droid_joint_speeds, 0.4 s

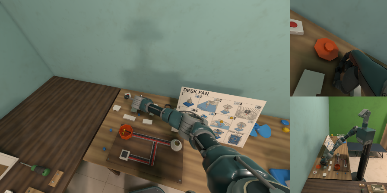R joints 47 17 -69 60 12 -73 92, 640 -114 -4, 0 0 -100, 76 -65 0, 7, tips 18 31 106, 18 63 107, 6 44 64, -10 41 57, -22 41 52. Torso joints 808. Base. Camera 131 -17 726, 65 -12 -75, -19 -98 0

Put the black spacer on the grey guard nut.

[0.00, 0.21, 0.04, 0.43, -0.01, -0.14, -0.03, 1.00, 0.000, 0.000, 0.000, 0.000, 0.000, 0.000, 0.000, 0.003, -0.001, -0.001, 0.005, -0.004, 0.000, 0.000, 0.000, 0.000, 0.000, 0.000, 0.000]
